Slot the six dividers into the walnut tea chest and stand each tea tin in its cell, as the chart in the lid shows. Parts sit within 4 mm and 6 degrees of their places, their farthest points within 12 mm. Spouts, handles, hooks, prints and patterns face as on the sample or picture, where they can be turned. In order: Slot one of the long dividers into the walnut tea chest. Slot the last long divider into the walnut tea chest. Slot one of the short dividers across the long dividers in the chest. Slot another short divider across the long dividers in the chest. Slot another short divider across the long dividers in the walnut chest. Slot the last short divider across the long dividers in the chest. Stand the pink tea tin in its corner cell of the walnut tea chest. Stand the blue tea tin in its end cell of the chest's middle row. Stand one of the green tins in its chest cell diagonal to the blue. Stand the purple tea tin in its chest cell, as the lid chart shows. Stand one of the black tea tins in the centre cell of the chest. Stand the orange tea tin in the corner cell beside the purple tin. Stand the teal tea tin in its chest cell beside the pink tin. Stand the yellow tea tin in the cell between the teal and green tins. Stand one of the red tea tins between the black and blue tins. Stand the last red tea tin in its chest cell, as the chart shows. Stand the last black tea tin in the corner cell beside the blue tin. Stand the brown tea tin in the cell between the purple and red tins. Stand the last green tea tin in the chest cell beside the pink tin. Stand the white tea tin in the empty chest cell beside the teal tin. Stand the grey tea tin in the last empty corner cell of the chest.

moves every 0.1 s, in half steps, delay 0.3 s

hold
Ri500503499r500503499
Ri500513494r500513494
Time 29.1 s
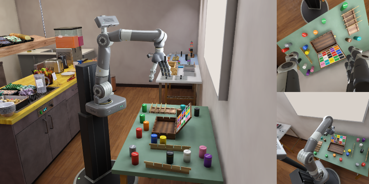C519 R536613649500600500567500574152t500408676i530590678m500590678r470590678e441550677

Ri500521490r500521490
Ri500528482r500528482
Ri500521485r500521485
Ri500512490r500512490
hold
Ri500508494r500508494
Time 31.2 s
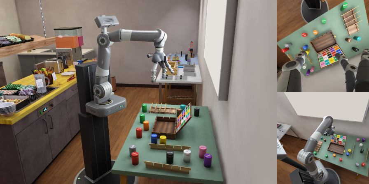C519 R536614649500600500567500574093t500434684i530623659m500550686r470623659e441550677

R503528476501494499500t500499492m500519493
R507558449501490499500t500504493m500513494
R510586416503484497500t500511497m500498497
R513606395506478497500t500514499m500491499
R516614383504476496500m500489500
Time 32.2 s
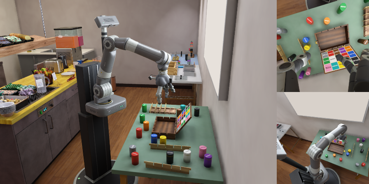C519 R541651613502600506546494589081t500448676i530622659m500552678r470622659e458557658

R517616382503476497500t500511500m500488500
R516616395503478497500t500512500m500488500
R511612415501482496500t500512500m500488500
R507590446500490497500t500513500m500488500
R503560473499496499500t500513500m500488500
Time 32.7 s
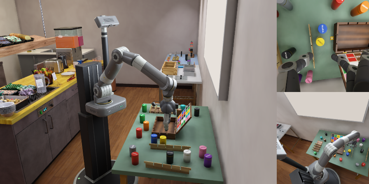C519 R545683582501599512524488596053t500459676i530622659m500534678r470622659e473577632

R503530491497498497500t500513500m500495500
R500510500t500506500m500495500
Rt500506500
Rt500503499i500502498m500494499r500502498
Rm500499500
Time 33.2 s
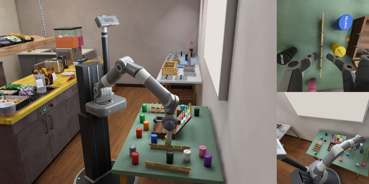C519 R546698574502599512519488597023t500475676i530622659m500521678r470622659e476586624

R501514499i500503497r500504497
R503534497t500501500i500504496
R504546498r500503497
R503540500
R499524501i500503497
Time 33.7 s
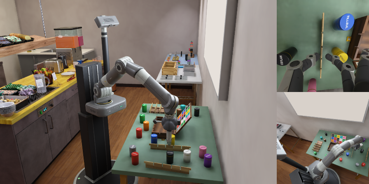C519 R546700574502599512519488598017t500478676i530621660m500518678r470623659e477586623

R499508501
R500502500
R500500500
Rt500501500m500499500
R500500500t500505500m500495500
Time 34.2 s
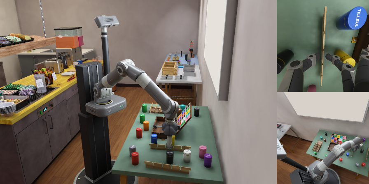C519 R546708574502599512519488598017t500479676i530621661m500519678r470625657e478590621

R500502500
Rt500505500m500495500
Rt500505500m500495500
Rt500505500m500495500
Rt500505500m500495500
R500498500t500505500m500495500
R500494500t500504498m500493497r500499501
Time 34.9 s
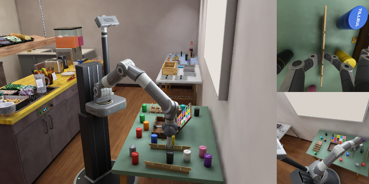C519 R546708574502599512519488598005t500484676i530621661m500513678r470625657e478590621

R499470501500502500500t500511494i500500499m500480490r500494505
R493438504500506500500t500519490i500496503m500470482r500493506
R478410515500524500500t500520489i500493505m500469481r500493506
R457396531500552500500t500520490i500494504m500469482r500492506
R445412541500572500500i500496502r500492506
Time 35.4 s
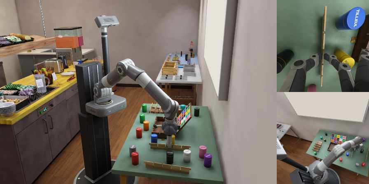C519 R546703574503599512520488597000t500488675i530619662m500509678r470622659e477586623

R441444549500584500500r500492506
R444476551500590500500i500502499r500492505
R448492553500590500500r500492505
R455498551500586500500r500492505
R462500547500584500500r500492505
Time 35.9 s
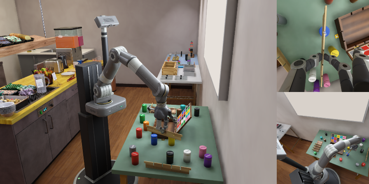C519 R533683584510599507572488569000t500488675i530604673m500509677r470611668e463565642

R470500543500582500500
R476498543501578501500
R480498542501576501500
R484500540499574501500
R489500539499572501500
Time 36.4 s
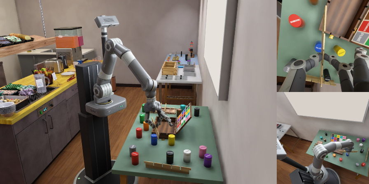C519 R523682597512599497599487495000t500488675i530608670m500509677r470600675e456557658

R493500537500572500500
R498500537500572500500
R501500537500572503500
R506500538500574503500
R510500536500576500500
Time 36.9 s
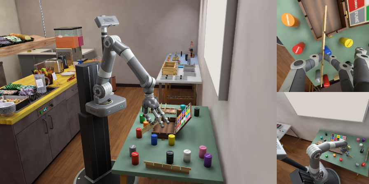C519 R519682608507599489572487432000t500488675i530608670m500509677r470599675e454554667

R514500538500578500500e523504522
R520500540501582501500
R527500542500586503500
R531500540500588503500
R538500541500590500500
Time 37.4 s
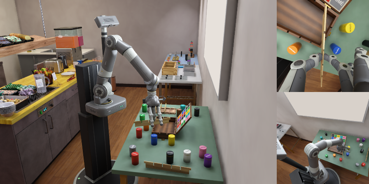C519 R522682618498599488509488401000t500488675i530608670m500509677r470599675e459555673

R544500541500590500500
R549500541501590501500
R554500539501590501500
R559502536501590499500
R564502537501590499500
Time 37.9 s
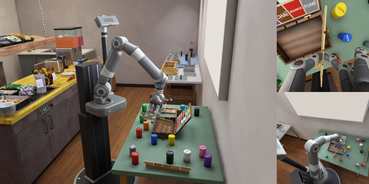C519 R532682630488599494431488428000t500488675i530608670m500509677r470599675e471559677

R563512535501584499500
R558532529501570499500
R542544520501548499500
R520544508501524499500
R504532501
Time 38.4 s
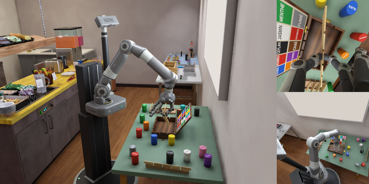C519 R549684640488599506401488502000t500488675i530608670m500509677r470599675e485567681

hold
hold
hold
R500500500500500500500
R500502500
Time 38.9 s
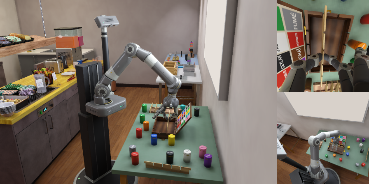C519 R553692642490599508403488519000t500488675i530608670m500509677r470599675e489571681

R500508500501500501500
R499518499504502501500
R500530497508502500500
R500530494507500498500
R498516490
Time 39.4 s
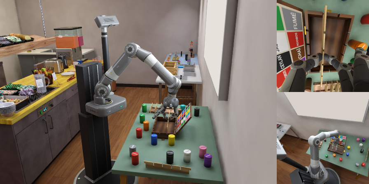C519 R553693642489599509403488519000t500488675i530608670m500509677r470599675e491572681

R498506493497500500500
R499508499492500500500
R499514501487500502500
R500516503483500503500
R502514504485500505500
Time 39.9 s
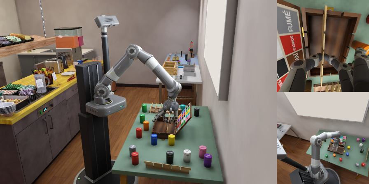C519 R553699641490599511403487519000t500488675i530608670m500509677r470599675e493574680

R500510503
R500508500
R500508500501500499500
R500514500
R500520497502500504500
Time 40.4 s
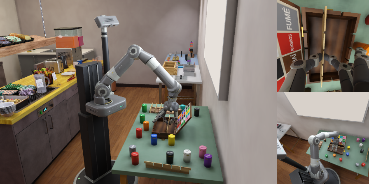C519 R553702642487599501403487521000t500488675i530608670m500509677r470599675e494576685

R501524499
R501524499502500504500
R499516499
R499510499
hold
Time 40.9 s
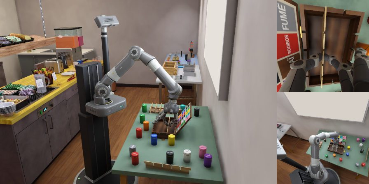C519 R553706642485599503403485520000t500489675i530608670m500509677r470599675e498579684

hold
R499506499499500501500t500510496m500483493r500500499
R499502499t500499500m500499500r500500501
Rt500498500m500501500
R499502499t500497500m500502500
R500498500t500497499m500503499r500495502
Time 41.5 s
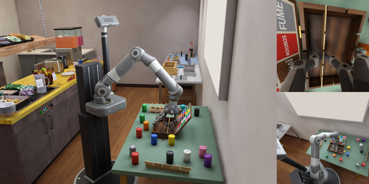C519 R553706642483599503404483520000t500488675i530608670m500509678r470600675e498579684

R500490500t500493500i500505497m500508500r500505496
R499462499t500492500i500510492r500515490
R498436493500496497500t500495501i500511492r500522485
R498432470501488499500i500510492r500519487
R495446444500480500500i500509493r500519485
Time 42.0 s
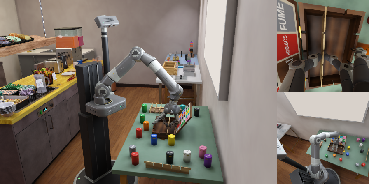C519 R553705642483599503404483520009t500483675i530609669m500515678r470597677e497578684

R494470412500470500500
R492490391500462500500i500504496r500511491
R492500383500458500500i500502498r500505496
R492502380500458500500r500503497
R490500381500458497500
